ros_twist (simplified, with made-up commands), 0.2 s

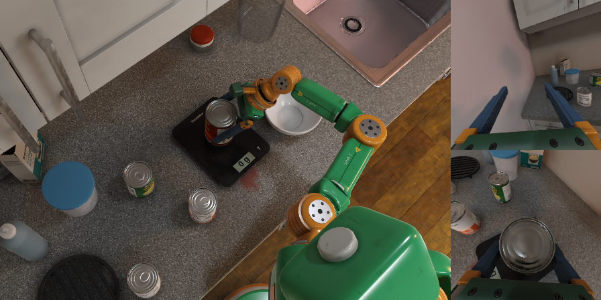R 252 -464 99, 63 13 -76, 21 -98 0, 75. L 319 265 297, 89 -46 -7, -46 -87 -15, 80. Camera 270 44 1102, -4 -40 -92, -100 -5 7

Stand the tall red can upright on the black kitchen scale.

right_twist: {linear: {x: 0.002, y: 0.000, z: -0.022}, angular: {x: 0.00, y: 0.00, z: 0.00}}
right_gripper: {position: 0.065}
left_twist: {linear: {x: 0.000, y: 0.000, z: 0.000}, angular: {x: 0.00, y: 0.00, z: 0.00}}
left_gripper: {position: 0.080}
